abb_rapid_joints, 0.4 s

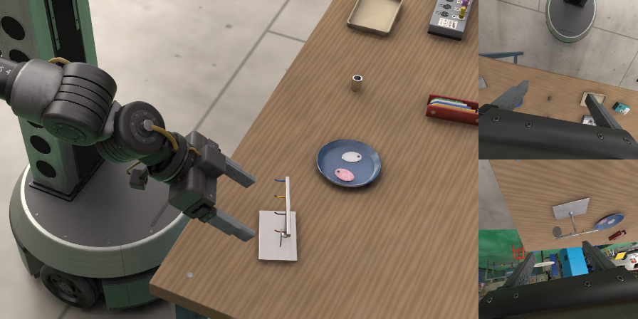R joints 38 68 -40 86 -42 -2 68, 614 -503 137, 68 29 -67, -40 92 0, 90. L joints 132 -13 -130 100 -34 32 -155, 456 -34 269, 0 0 -100, 0 100 0, 110. Torso joints 834. Camera 902 -1184 1013, -28 63 -73, 91 42 2
T_ROB_R: MoveAbsJ [37.5,67.8,-40.5,86.1,-41.9,-2.0,68.0], vmax, fine, tool0;
T_ROB_R: g_MoveTo 90.2;
T_ROB_L: MoveAbsJ [132.1,-12.7,-130.5,100.4,-33.8,32.5,-155.5], vmax, fine, tool0;
T_ROB_L: g_MoveTo 110.0;
Set_torso [834.2];

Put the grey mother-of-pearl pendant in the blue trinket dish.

T_ROB_R: MoveAbsJ [38.6,62.8,-43.3,79.0,-43.2,-3.0,63.6], vmax, fine, tool0;
T_ROB_R: g_MoveTo 35.8;
T_ROB_L: MoveAbsJ [132.1,-12.7,-130.5,100.5,-33.8,32.4,-155.4], vmax, fine, tool0;
